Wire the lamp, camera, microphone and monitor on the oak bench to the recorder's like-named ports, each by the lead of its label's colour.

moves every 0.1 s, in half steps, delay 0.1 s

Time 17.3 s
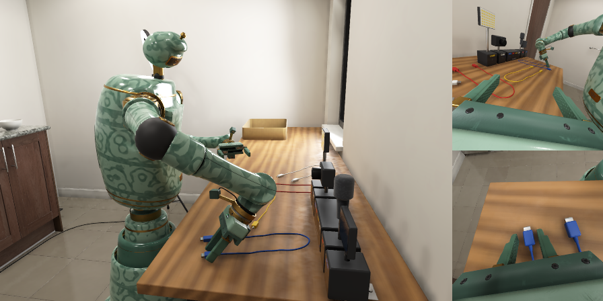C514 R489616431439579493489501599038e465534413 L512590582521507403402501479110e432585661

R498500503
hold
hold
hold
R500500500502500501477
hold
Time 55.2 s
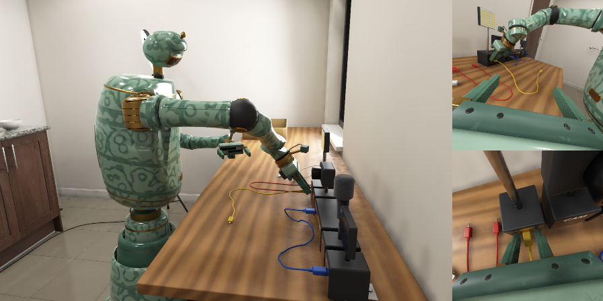C514 R577606517559580488480500402031e513529467 L512589582521507403402501479110e432585661

R442442503500516504500
R419446498502522508537
R401468494503526514500
R391490490506528518500
R385504489507530519500
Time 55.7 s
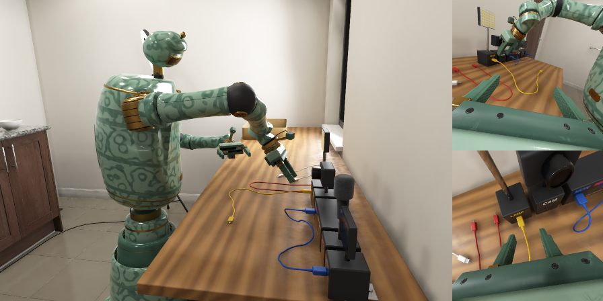C514 R560594517552583481465500406064e512518465 L512589582521507403402501479110e432585661

R387508486507530519500
R393510484509532517500
R397510485510536515500e496508484
R404510484506538513500
R414510483505538510500
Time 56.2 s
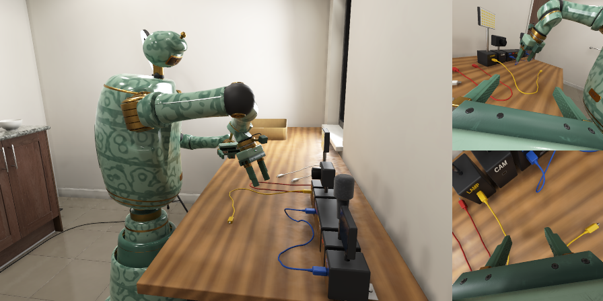C514 R531597514533591476440501420068e510518460 L512589582521507403402501479110e432585661

R425508481505538508500
R435508480504538505500
R447508480501538503500
R455508478499538502500
R462508475496538500500
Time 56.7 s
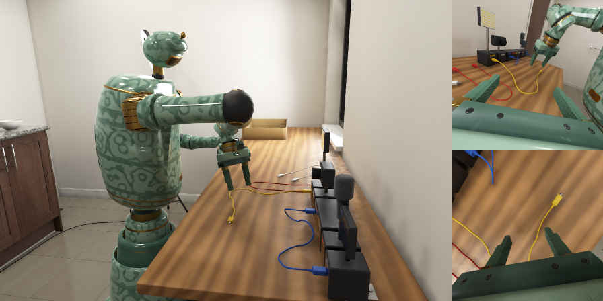C514 R512599509519594471416501445068e510523457 L512589582521507403402501479110e432585661

R468506471494536499500
R476504467490536497500
R480504464488534497500
R485506463487534499500
R492506463485534498500
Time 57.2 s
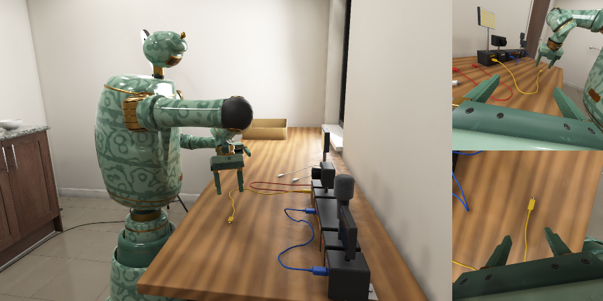C514 R504601500510591460403500477068e509527455 L512589582521507403402501479110e432585661

R498506464482534499500
R503506464481534500500
R506508464481532500500
R507512462481530500500
R503524464487522502500
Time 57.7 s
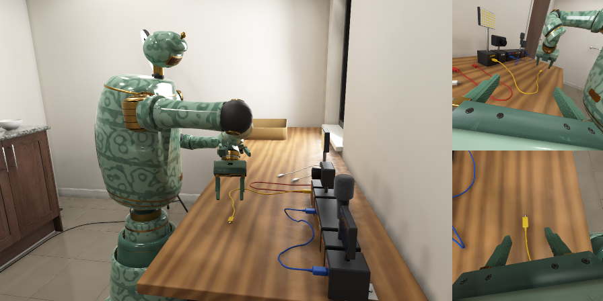C514 R504603490495584446400500509068e508529453 L512589582522507403402501479110e432585661

R499534467492514502500
R497528477
R497516489
R499506497
hold
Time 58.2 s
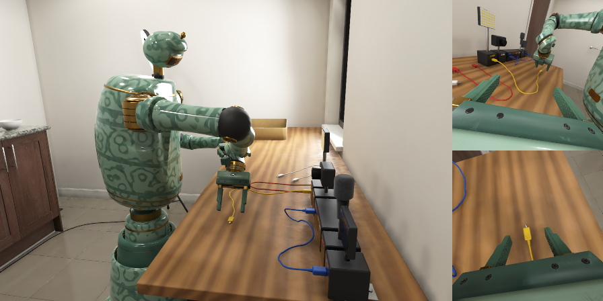C514 R504609483487580441402500520068e507533451 L512589582522507403402501479110e432585661

hold
R498512487500502500466
R497526477
R498530480
R499526490
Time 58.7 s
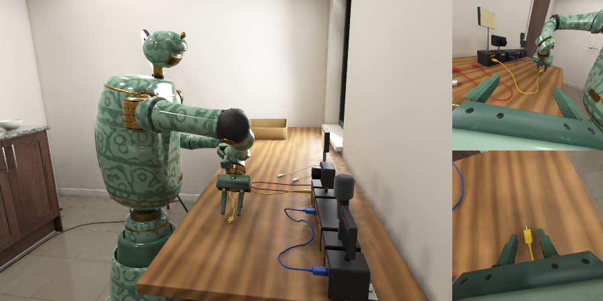C514 R504613481487580441402500521034e506535450 L512589582521507403402501479110e432585661

R501518498
R499512502
hold
hold
hold
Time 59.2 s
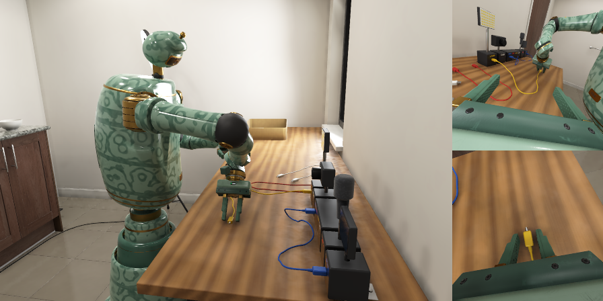C514 R504616480487579441402501522034e506537450 L512589582521507403402501479110e432585661

hold
R500504500
R500502500503500502485
R500500500
hold
hold
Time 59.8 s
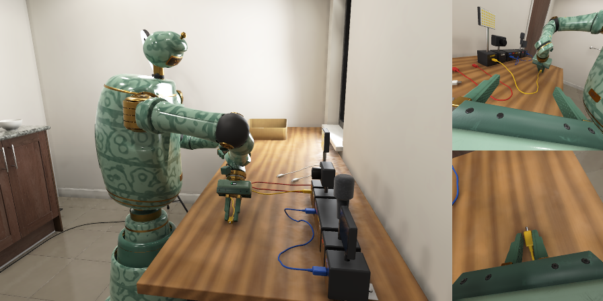C514 R505616480487580441402501522019e506537449 L512590582522507403402501478110e432585661

hold
R497500501500500500481
hold
R498496499500498500500
R501474498502494501500
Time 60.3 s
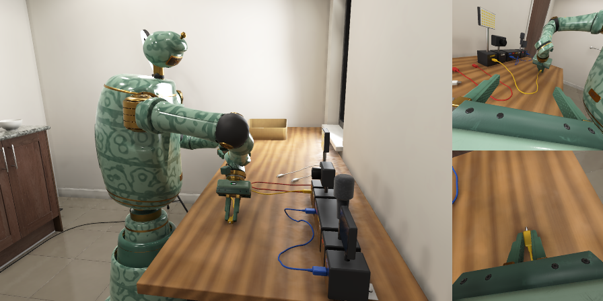C514 R505616480487580441402501522015e506537449 L512589582522507403402501479110e432585661

R509448496502490501500
R539440486500480500500
R571448475500472500500
R594466468500468500500
R602480463498466499500
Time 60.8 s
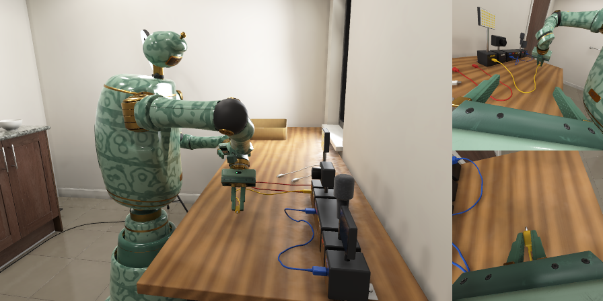C514 R513605477496580441400500507015e505526447 L512589582521507403402501479110e432585661

R602488463498464499500
R593492465501462498500
R585494467501460498500
R574496470499460497500
R565498474501462498500e487492483
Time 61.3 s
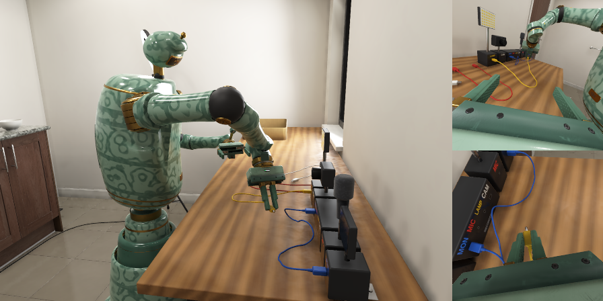C514 R538601467515580442403499474015e503519444 L512589582522507403402501478110e432585661

R556500478501462498500e487494483
R546500479501460498500
R536500480501462498500
R526500483501462498500
R517500487500462500500
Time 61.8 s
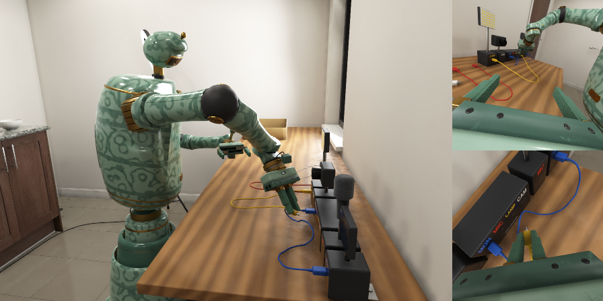C514 R553601461535580451419500442015e498518438 L512589582522507403402501479110e432585661

R507500488500462500500
R498500487501462498500
R490500489501462498500
R484498492502462501500e448516455
R478498494502462501500e436526447
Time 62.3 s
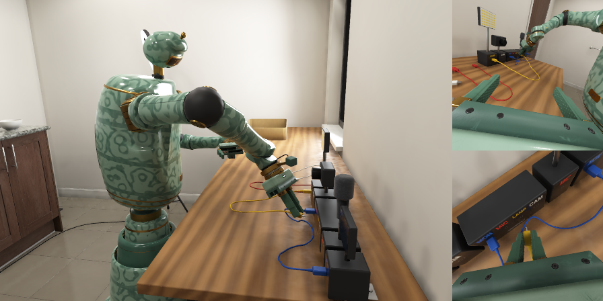C514 R554601458550580466444500417015e489519428 L512589582521507403402501479110e432585661

R475498494501462498500e432526450
R478504494501462498500e434532458
R488510493500466500500e446534470
R513522489500478500500e476530486
R538530488501490498500e510518503
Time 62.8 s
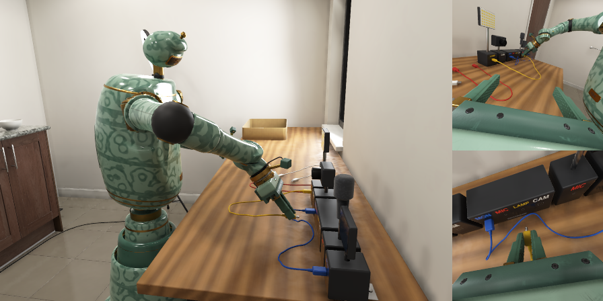C514 R549602456558580485476500403015e473527416 L512589582522507403402501479110e432585661

R537522492
R524508496500500500500
R513500498
R508498498
hold
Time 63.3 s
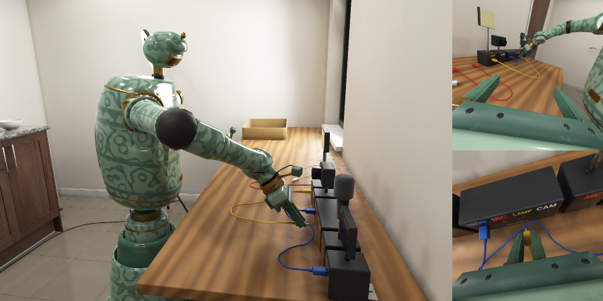C514 R557606454559580488480500402015e476529418 L512589582521507403402501479110e432585661

R501498498
hold
hold
hold
R497490501
R497482498
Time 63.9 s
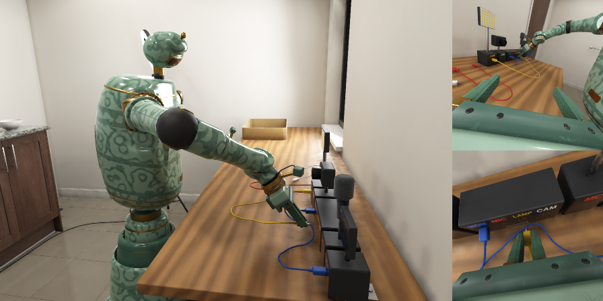C514 R557606454559580488480500402015e476529418 L512589582522507403402501479110e432585661

R507482497501500498500
R515488498
R518494497
R516500496
R511510497
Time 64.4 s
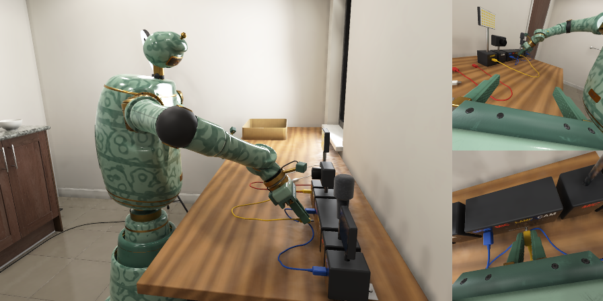C514 R560603453560579488480500402015e476528418 L512589582522507403402501479110e432585661

R505514499
R500514500
R500510500
hold
hold
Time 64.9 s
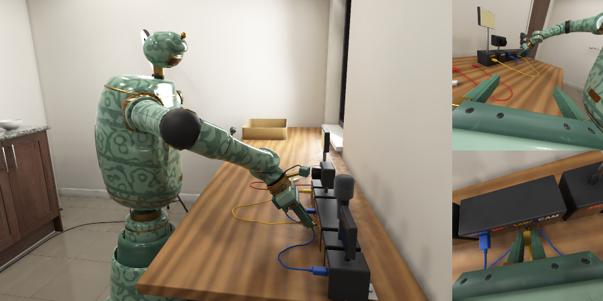C514 R561606453560579488480501402015e478530419 L512589582522507403402501479110e432585661

R503498499
R508498498
R511500497
R512500496
hold
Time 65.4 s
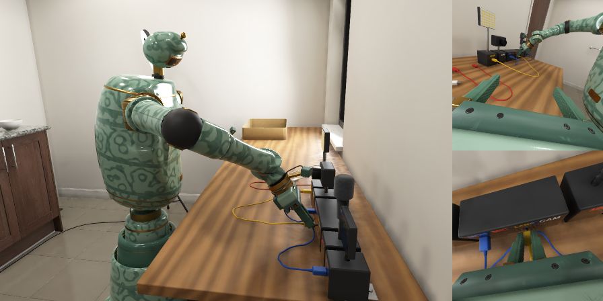C514 R562606453559580489481501402015e478530420 L512589582522507403402501479110e432585661

hold
hold
R515500495
R524502496
R522502495
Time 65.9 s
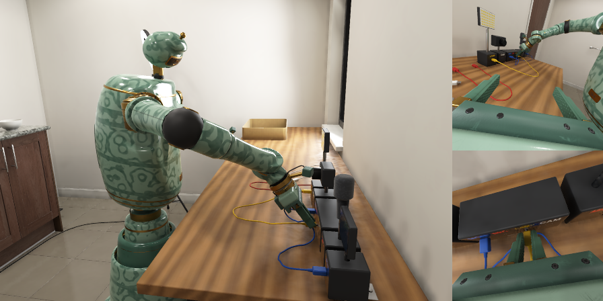C514 R563606453559580489480501402015e479530420 L511589582521507403402501479110e432585661

hold
hold
R505500499
R498498499
R497498501
R497498501
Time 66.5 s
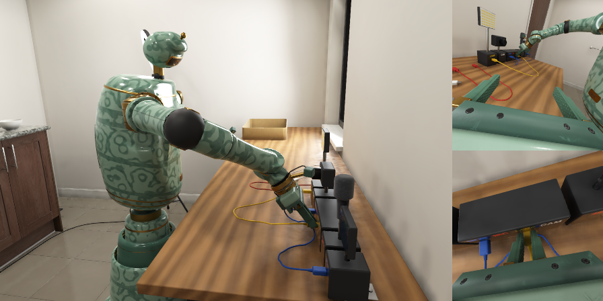C514 R564606453559580488480500402015e479530420 L512590582522507403402501478110e432585661

R497498501
hold
hold
R500498500500500500516
hold
R500498500
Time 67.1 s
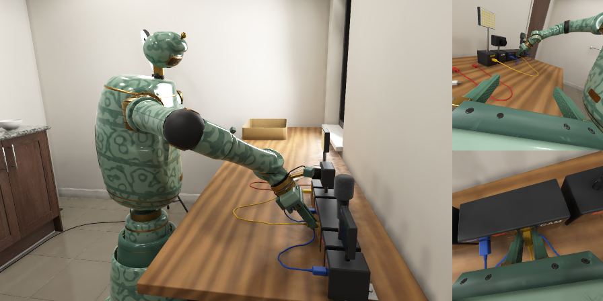C514 R564606453560579488480500402031e479530420 L512589582522507403402501479110e432585661

hold
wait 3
R492486502
R484470504e485482491
R475454503e478474487
R471448506
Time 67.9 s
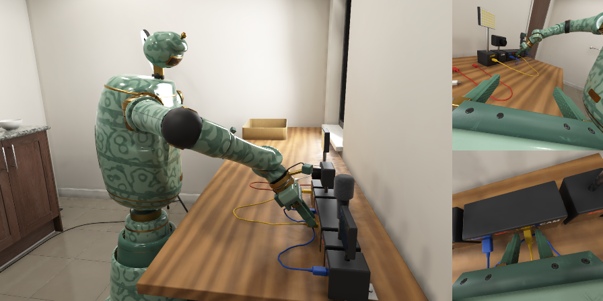C514 R563603453560579488480500402031e478528419 L512589582521507403402501479110e432585661

R474454505
R481464505
R489480503
hold
hold
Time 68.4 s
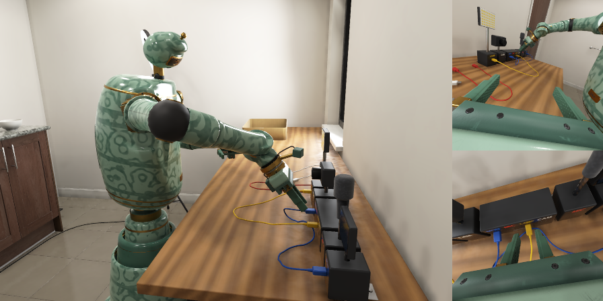C514 R557593454560579488480500402031e472524416 L512589582521507403402501479110e432585661

B500501500
B503509500
B507523500
R501498505 B510537500
R500496507 B513546501
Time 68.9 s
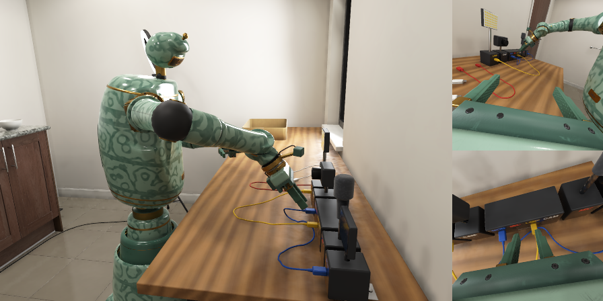C514 R559593460560579489480501402031e473524421 L514589588522508403402501478110e434585666

B514548501
B512543500
B509531500
L496496495500500500500 B505517500
L499498495
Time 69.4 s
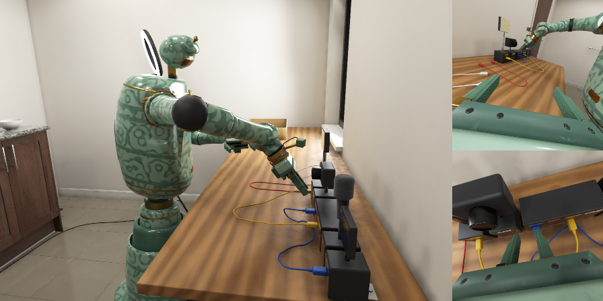C514 R565593482560579488480500402031e480524443 L520590610522507403402501478110e440585688

hold
hold
hold
hold
hold
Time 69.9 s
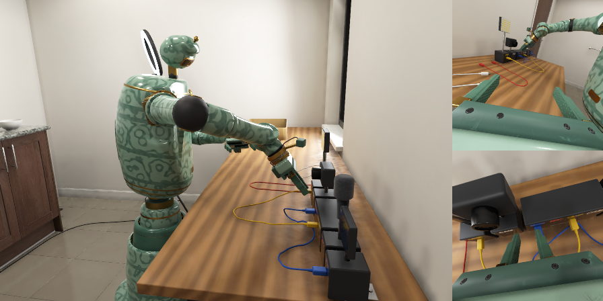C514 R565593482560579488480500402031e480524444 L520590610522507403402501478110e440585689

hold
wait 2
R499500502
R498502511502496501500
R500504523505490503500
R499504537509484505500
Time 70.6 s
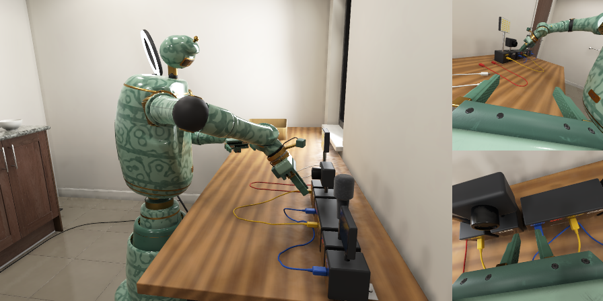C514 R565593483560580489482501402031e481524444 L520589609522507403402501478110e440585689

R498506550510478506500
R497506566513472506500
R498502581519468504500
R495498593522464502500
R494492604526462499500
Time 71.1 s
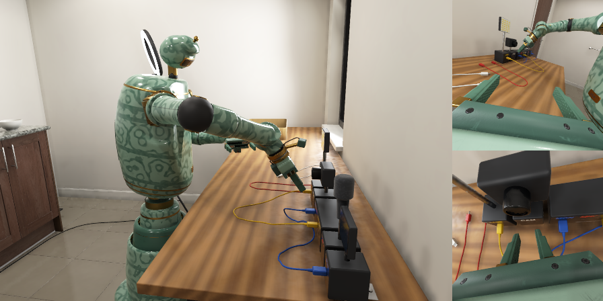C514 R565595498556582511503511401031e484525446 L520589609522507403402501478110e440585689

R493482612532460498500
R495470621536458494500
R497456625541460487500
R499442621545466480500e523514516
R505428615548472475500e523514516
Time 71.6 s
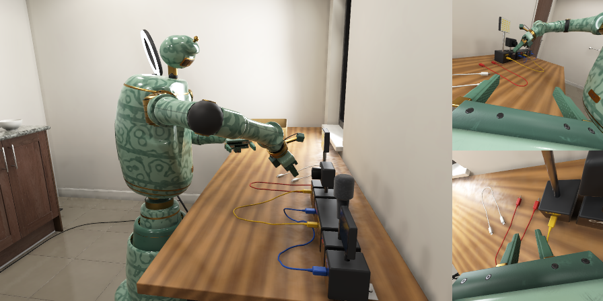C514 R563589529547571552539537415031e490528450 L520589609522507403402501478110e440585689

R513416606550478472500e525520520
R523406593550488467500e525522520
R533402576549500464500
R543402556547512465500e525532524
R553410532543524468500e524528526
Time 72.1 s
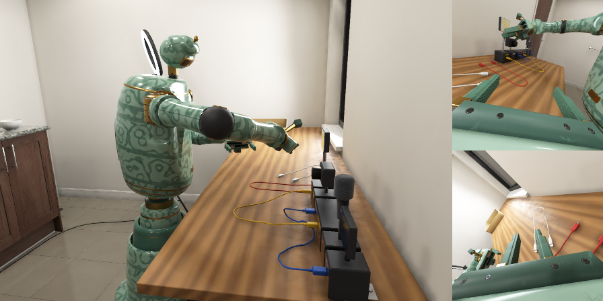C514 R568567555550528582563553444031e497534455 L520590610522507403402501478110e440585689

R563424508535536472500e522530525
R567444486527546479500e519536526
R570468470517552487500e518536527
R567494459508556495500e517538529
R558518451500556504500e516538528
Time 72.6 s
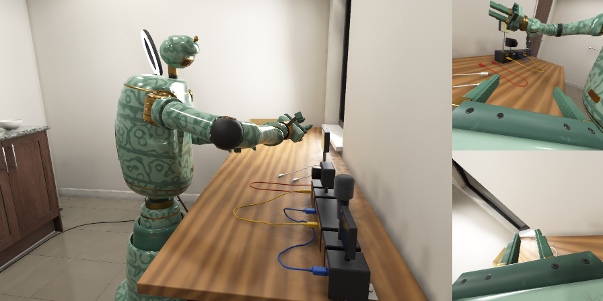C514 R585549557577492563556556439031e503541462 L520589610522507403402501478110e440585689

R548542447490554513500e513536529
R534560448482550522500e511536528
R519574453475546529500e510536530
R503584460471538536500e508534528
R490586466468530541500e505532526
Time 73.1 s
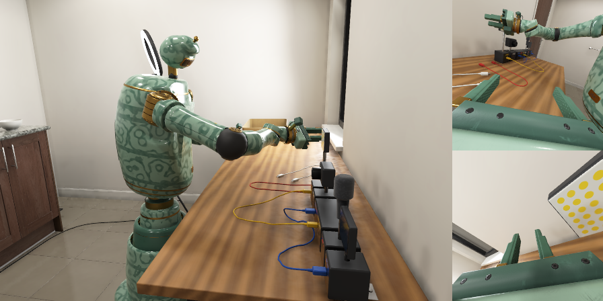C514 R596561544597509522514552416031e506551469 L520589609522507403402501478110e440585689

R479586473469520544500e504530524
R472584481469512544500e503528523
R466576487471506541500e504524521
R461566491472502539500e502522520
R462556493477498535500e501520517
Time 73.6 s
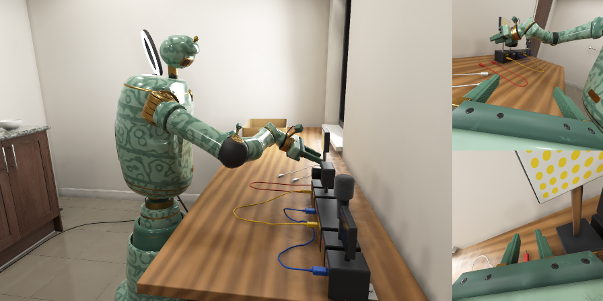C514 R591583537588548498484525404031e507558475 L520589609522507403402501478110e440585689

R465546500481496531500e500516516
R469536500484496526500e501514514
R474526501487494522500e501510510
R481518500491496515500e500508507
R489510498495498509500
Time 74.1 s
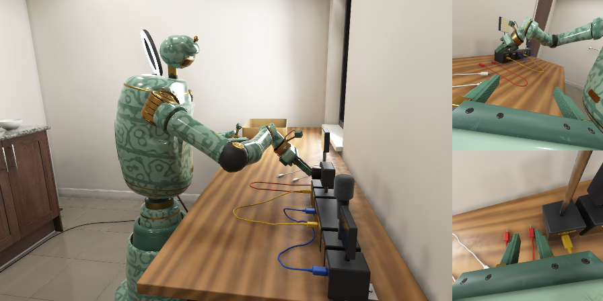C514 R582595537573568490484503401031e507563479 L520590610522507403402501478110e440585689

R496504500
hold
hold
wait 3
R500496500
hold
